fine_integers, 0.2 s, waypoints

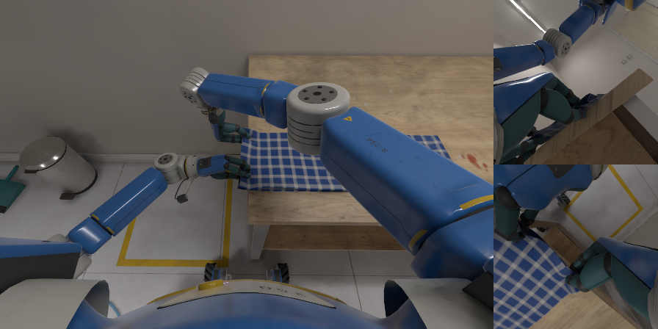R 562 8 893, 0 -87 -50, 0 50 -87, 0, tips 15 32 124, 21 46 124, 4 44 124. L 432 4 892, 0 -87 -50, 0 50 -87, 0, tips 15 -35 125, 21 -49 125, 4 -50 126. Base. Head 0 58. Camera 122 2 1443, 53 0 -85, 0 -100 0
56185,797,89256,-87,-27174,15734,0,1506,3247,12390,2126,4620,12428,364,4388,12435,43165,422,89234,-9,-27169,15687,0,1503,-3478,12498,2104,-4940,12535,411,-4975,12587,0,0,0,-11,10116

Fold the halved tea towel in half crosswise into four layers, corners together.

56163,622,89262,-90,-27171,15723,0,1599,4427,12069,1989,3811,12113,409,4171,12320,43152,359,89139,-9,-27168,15672,0,1602,-4578,12198,2004,-4140,12235,434,-4635,12440,-4,2,0,-22,10111
